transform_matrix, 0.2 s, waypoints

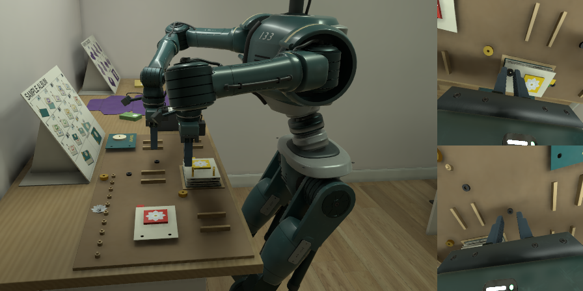R 406 -131 74, 1 1 -100, -2 -100 -1, 28. L 316 45 87, 0 0 -100, -2 -100 0, 15. Base. Camera 414 1057 527, -17 -92 -36, -99 17 3
right matrix: 1.000 -0.023 0.010 0.406 -0.023 -1.000 0.006 -0.131 0.010 -0.006 -1.000 0.074; gripper: 0.028
left matrix: 1.000 -0.017 0.001 0.316 -0.017 -1.000 -0.003 0.045 0.002 0.002 -1.000 0.087; gripper: 0.015
base: 0.000 0.000 0.000

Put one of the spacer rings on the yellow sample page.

left matrix: 1.000 -0.018 0.001 0.305 -0.018 -1.000 -0.002 0.045 0.001 0.002 -1.000 0.083; gripper: 0.010
